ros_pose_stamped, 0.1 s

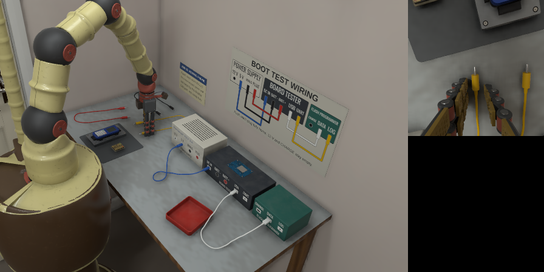R 479 315 21, 1 0 -100, 2 100 0, 27. Base. Camera -39 -1039 1065, 42 69 -59, 88 -47 8
pose: {position: {x: 0.4795, y: 0.3146, z: 0.0213}, orientation: {x: 0.012, y: 1.000, z: 0.001, w: 0.004}}
gripper: {position: 0.0272}
base: {forward: 0.0000, left: 0.0000, turn_left: 0.000}

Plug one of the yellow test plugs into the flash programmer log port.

pose: {position: {x: 0.4787, y: 0.3143, z: 0.0204}, orientation: {x: 0.017, y: 1.000, z: 0.000, w: 0.004}}
gripper: {position: 0.0003}
